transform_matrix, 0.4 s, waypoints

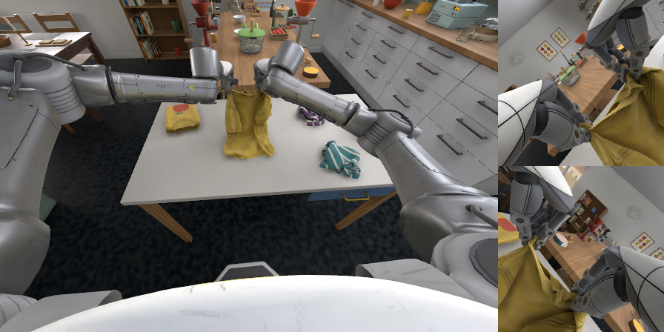R 811 -112 1049, 33 0 -94, 88 35 31, 1, tips 17 40 136, 25 57 136, 7 57 137, -11 51 132. L 809 19 1048, 34 0 -94, -88 34 -32, 0, tips 17 -44 135, 27 -58 137, 6 -48 133, -11 -51 132. Base. Camera 131 -7 1410, 60 -5 -80, -9 -100 0
right matrix: -0.326 0.885 0.333 0.811 0.938 0.346 -0.001 -0.112 -0.116 0.312 -0.943 1.049; gripper: 0.001; thumb: 0.017 0.040 0.136; index: 0.025 0.057 0.136; middle: 0.007 0.057 0.137; ring: -0.011 0.051 0.132
left matrix: -0.325 -0.884 0.337 0.809 -0.939 0.344 -0.002 0.019 -0.114 -0.317 -0.942 1.048; gripper: 0.000; thumb: 0.017 -0.044 0.135; index: 0.027 -0.058 0.137; middle: 0.006 -0.048 0.133; ring: -0.011 -0.051 0.132
base: 0.000 0.000 0.000

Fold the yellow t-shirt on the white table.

right matrix: -0.324 0.884 0.338 0.831 0.939 0.345 -0.001 -0.112 -0.117 0.317 -0.941 1.029; gripper: 0.000; thumb: 0.020 0.066 0.126; index: 0.022 0.041 0.130; middle: 0.006 0.048 0.132
left matrix: -0.324 -0.882 0.342 0.829 -0.939 0.344 -0.004 0.020 -0.114 -0.323 -0.940 1.029; thumb: 0.020 -0.065 0.126; index: 0.022 -0.041 0.130; middle: 0.006 -0.046 0.132
base: -0.001 0.000 -0.001
